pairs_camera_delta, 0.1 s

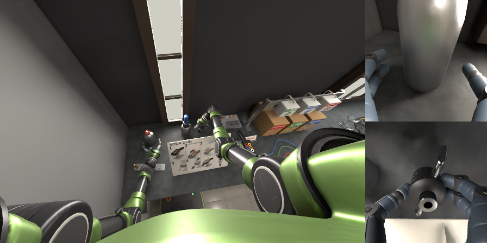R 158 64 1050, 0 55 84, 96 -23 15, 39, tips 0 -28 144, 12 28 146, -12 29 146. L -253 171 989, -34 -64 69, 94 -29 19, 109, tips 0 64 146, 12 -62 147, -12 -63 147. Base. Camera 974, 0 -55 -84

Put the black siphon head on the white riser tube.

R: position x=+1 y=-29 z=-45 rotation rx=+4.9 ry=-2.1 rz=+1.4 grip=-15 thumb thumb_x=+0 thumb_y=+27 thumb_z=-11 index index_x=+0 index_y=-23 index_z=-7 middle middle_x=+0 middle_y=-24 middle_z=-7 | L: position x=-16 y=-35 z=+27 rotation rx=-0.2 ry=+0.1 rz=-0.1 grip=-12 thumb thumb_x=+0 thumb_y=-5 thumb_z=+0 index index_x=+0 index_y=+4 index_z=+0 middle middle_x=+0 middle_y=+5 middle_z=+0 | base forward=+0 left=+0 turn_left=+0.0
